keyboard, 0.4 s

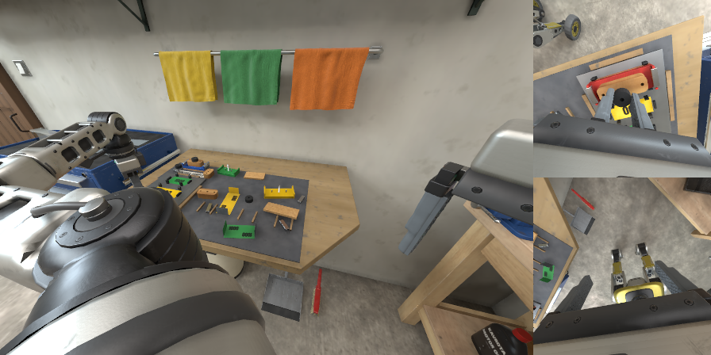R 181 151 68, 0 100 0, 56 0 -83, 110. L -415 340 468, 0 100 0, -71 0 71, 29. Base. Head 56 32. Camera 433, 0 54 84, 100 0 0

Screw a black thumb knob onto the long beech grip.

L> f6 q1 x6
